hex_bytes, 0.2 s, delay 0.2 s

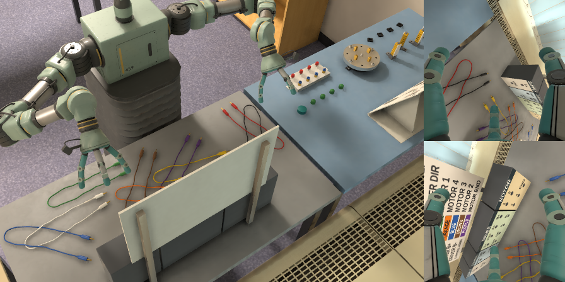R -277 1136 727, 31 65 -69, -25 76 61, 142, tips 0 -82 147, 71 41 147, -71 41 147. L 305 1218 1173, 35 67 -65, 33 -74 -59, 142, tips 0 82 147, 71 -41 147, -71 -41 147. Base. Camera 2317, 3 79 61, 100 -3 0

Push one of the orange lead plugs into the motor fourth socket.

6A08EA8A07BB7027152498008438037C07E48048407E4804800800800800800800000800800800800800800800800800800800800
